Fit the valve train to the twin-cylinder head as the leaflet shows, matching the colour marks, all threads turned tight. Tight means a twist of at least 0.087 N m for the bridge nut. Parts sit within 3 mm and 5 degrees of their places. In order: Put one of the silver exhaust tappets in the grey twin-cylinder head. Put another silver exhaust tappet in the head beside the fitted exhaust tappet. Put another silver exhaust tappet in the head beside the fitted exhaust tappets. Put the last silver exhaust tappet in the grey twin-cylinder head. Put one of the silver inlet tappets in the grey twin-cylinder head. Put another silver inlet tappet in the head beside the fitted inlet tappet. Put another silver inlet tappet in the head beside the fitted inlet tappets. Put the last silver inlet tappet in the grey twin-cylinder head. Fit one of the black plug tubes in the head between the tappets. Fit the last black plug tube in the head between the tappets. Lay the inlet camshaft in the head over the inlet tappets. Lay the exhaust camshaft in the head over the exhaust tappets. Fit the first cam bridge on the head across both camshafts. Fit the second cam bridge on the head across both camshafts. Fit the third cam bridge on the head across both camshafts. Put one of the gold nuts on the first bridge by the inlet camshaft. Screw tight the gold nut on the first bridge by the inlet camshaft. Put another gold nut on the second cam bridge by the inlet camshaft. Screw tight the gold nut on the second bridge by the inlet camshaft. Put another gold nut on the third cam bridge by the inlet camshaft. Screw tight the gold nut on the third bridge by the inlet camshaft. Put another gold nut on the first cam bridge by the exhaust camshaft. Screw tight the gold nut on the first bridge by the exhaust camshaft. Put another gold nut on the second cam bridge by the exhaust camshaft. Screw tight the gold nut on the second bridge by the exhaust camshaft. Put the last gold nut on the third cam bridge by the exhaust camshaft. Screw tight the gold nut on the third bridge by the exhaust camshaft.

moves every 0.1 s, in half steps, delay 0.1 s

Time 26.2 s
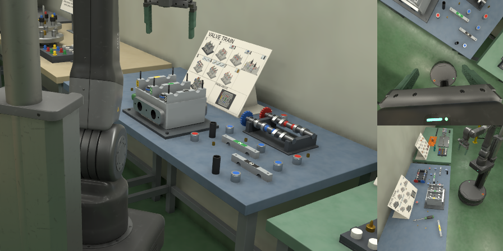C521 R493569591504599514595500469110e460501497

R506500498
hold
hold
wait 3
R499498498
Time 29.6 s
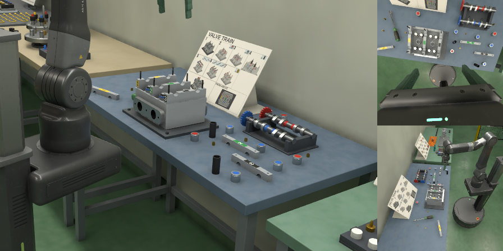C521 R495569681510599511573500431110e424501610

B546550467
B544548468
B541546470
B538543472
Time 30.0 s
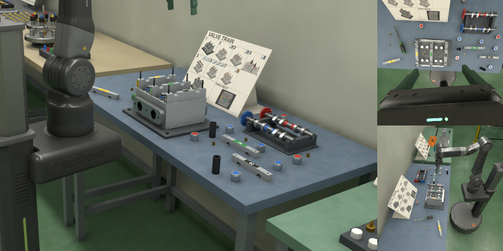C521 R500569698511599510566500425110e423501630

B535540473
B533536475
B530533478
B526529481
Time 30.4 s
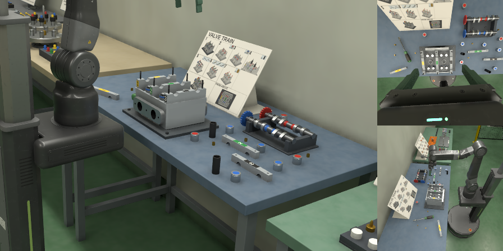C521 R507569715512599509560500420110e425501657

B522526483
B519521486
B515517489
B511513492
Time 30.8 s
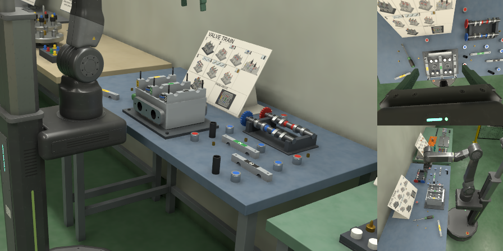C521 R511569723512599508556500417110e426501669

B506508495
B503503498
hold
hold
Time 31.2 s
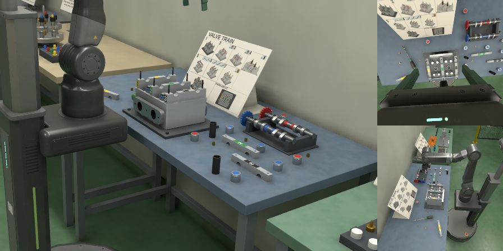C521 R511569725512599508555500417110e426501671

hold
hold
R492498495499500502500
R483498486497500505500
R466498475493498510500
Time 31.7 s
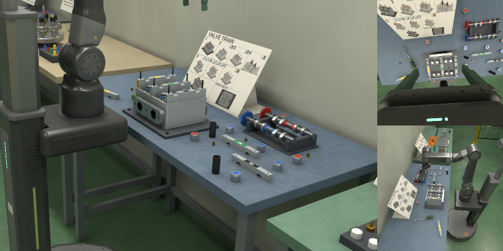C521 R511569724512599508555500417110e426501671

R454498465491498513500
R447498460490498515500
R449498461489498517500
R463500473492498512500
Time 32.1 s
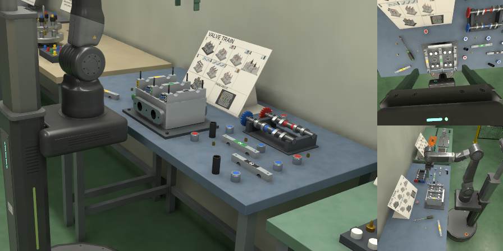C521 R502568717503600502556500417110e422501668

R479500484496500507500
R488500492
R495500497498500503500
hold
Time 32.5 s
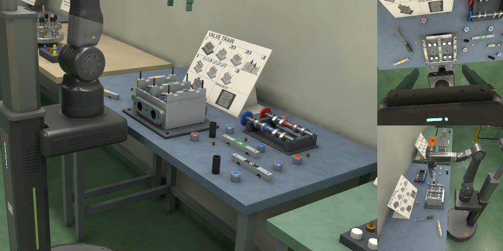C521 R497568713497600498557500418110e420500666

R498500499
hold
R498498499
hold
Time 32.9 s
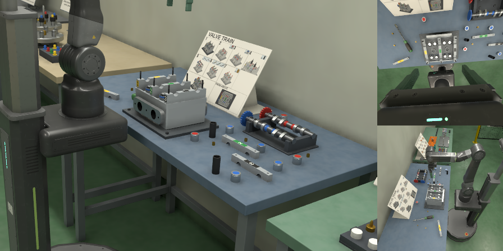C521 R496568713496600498557500418110e421500666

hold
R502496504
R507494512500502500460
R514514526501504498460
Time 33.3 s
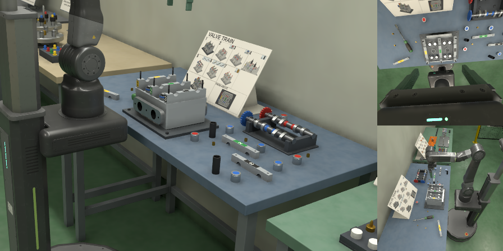C521 R497568714496600498557500418110e421500666

R521540540501506498460
R527564554501508498460
R530578560501510498466
R531586559501510498500
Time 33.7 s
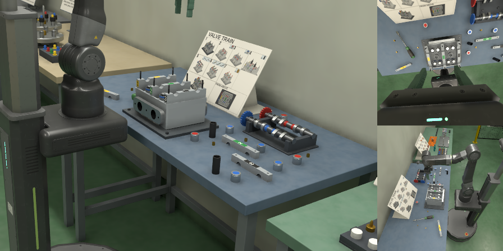C521 R502578723497600498552500415066e427501672

R530588556501508498500
R529590555501508498500
R527592554502510497500
R526592551502508497500
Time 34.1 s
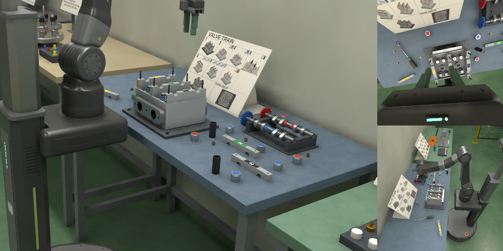C521 R508597736497600498547500411046e438504685

R525592550501508498500
R525594550501508498500
R526594548502508497500
R525594545502508497500
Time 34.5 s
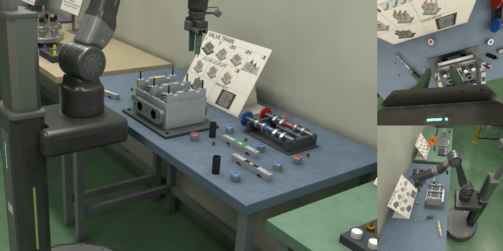C521 R514618747498600499541499409046e449511699

R524596544501508498500
R520598542501506498500
R518598538502506497500
R515594529
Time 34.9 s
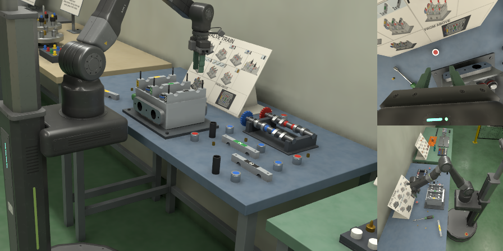C521 R519639757499600499536499407046e460521712

R512586522503504499500
R507564512
R502538501
R498516496
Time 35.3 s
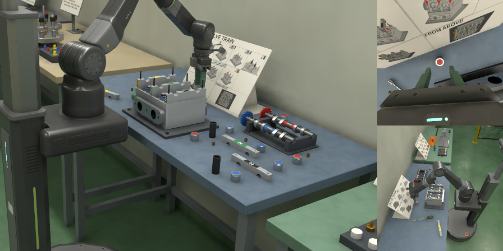C521 R522656761500600500534500406046e467532722

R498506499
hold
hold
R499498497
hold
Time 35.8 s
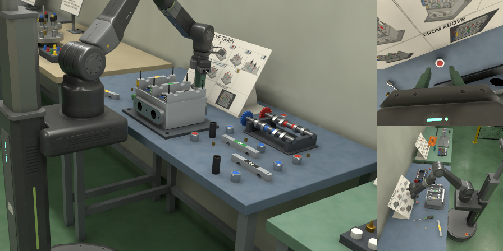C521 R522657761500600500534500406046e468533723

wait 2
R498508499
R498518499
R498534499
R500544500
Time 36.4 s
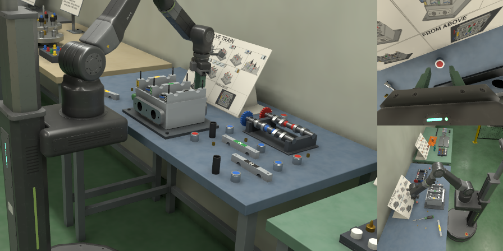C521 R522661761500600500534500406046e470535725

R500542500
R498532499
R498524496
R499520497
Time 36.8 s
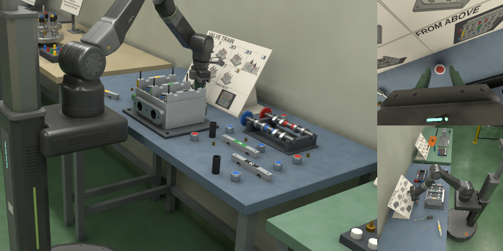C521 R522669761500600500534500406046e472540728

hold
hold
R498498499500500500460
R498498499500500500460
R498498499500500500460
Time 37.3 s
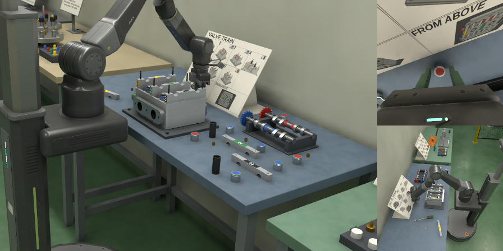C521 R522671761500600500534500406046e473541728

R499498497500500500460
hold
hold
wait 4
R498486499
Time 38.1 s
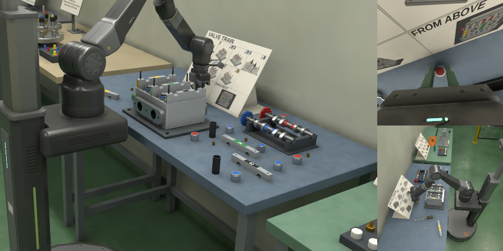C521 R522671761500600500534500406029e473541728

R498470499
R494444494500504500500
R491424489500512500500
R483408482500522500500
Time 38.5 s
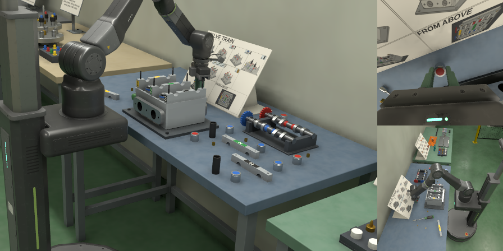C521 R521663760500600500532500405029e470537726

R474404474500530500500
R467406466500538500500
R465410462500546500500
R460414459500552500500
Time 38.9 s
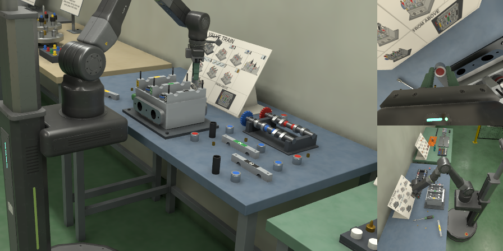C521 R515642755500600500507500400029e461523715

R454416453499556502500
R449422447499562502500
R445432445499568502500
R442452443500572500500
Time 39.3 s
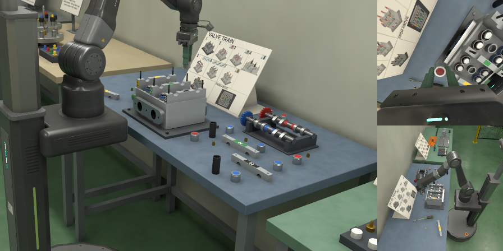C521 R505625744500600500463500407029e449512701

R445476442500572500500
R454510450499560502500
R465540462499546502500
R478564478500528500500
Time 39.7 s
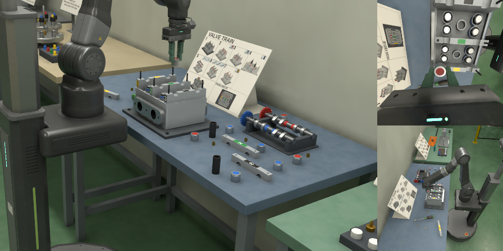C521 R495623733500600500424500434029e439506690

R488572490500514500500
R494556494500506500500
R498532496
R499514497
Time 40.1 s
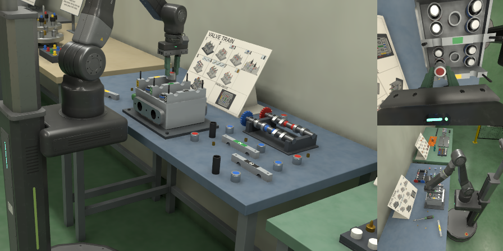C521 R492636731499600500418499443029e443508695

R498506499
R500502500
hold
hold
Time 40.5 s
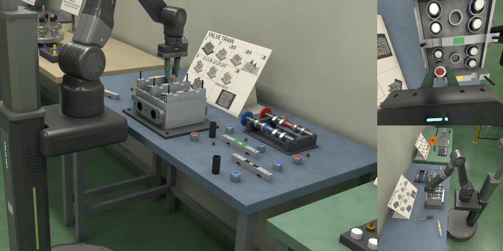C521 R492638731500600500418500443029e444509696

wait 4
R498502499
R497506501
R499510502
R500510500
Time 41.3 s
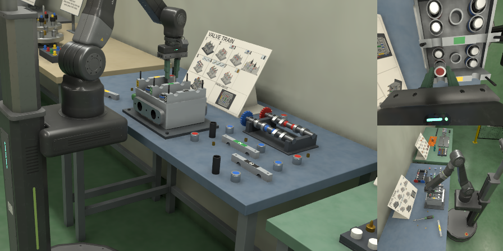C521 R492639731500600500418500443029e444509697

R498510499
R498510499
R499508497
R501504496
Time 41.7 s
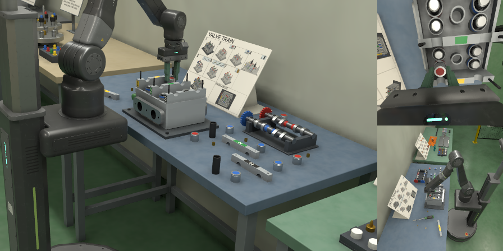C521 R492642732500600500418500443029e446510699

hold
R497500501
hold
R500500500
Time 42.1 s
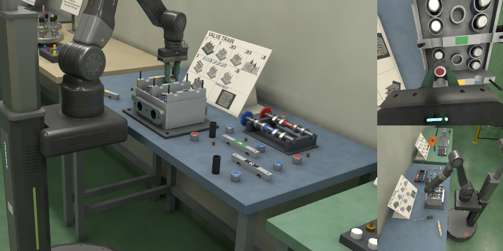C521 R492642732500600500418500443029e446510699

hold
R497498498
R495500497
R498504496
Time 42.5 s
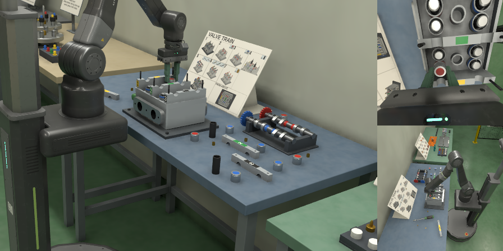C521 R492642732500600500418500443029e446510699

R498508499
R498508499
R498508499
R498506499
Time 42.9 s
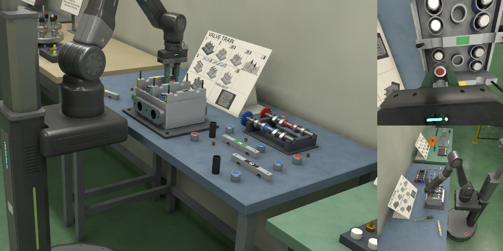C521 R492644732500600500418500443029e447511700

R498504499
hold
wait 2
R498500499500500500510
R498500499500500500509
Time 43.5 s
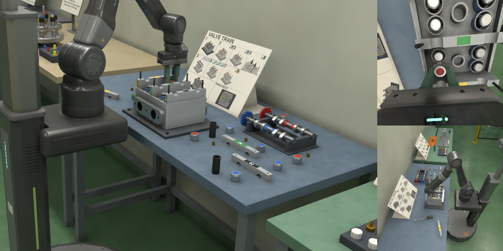C521 R492645732500600500418500443029e448511701

hold
hold
R499498497
hold
hold
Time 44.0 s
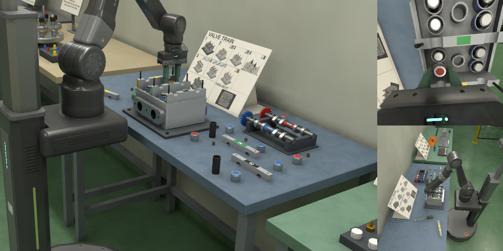C521 R492645732500600500418500443038e448511701

hold
R498484499
R499466497
R502440489
R507420476500502500508
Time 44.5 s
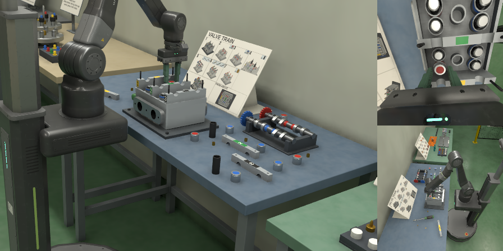C521 R492641731500600500418500443038e446510699

R516420451500506500500
R525436426500510500500
R531462406500510500500
R534486398500510500500
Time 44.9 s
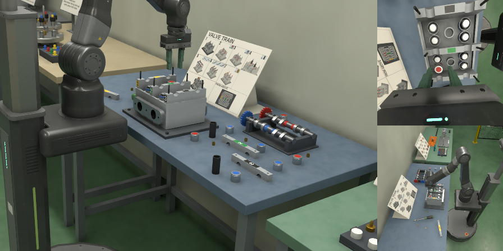C521 R497625719500600501415500447046e438504682

R536506394498512499500
R536520394498512499500
R535530396498512499500
R534540398498512499500
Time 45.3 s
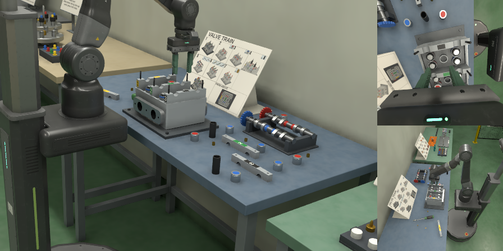C521 R503626700500600501412500453046e440503678

R533548402498510499500
R533554407498510499500
R531564410498510499500
R529572416498508499500
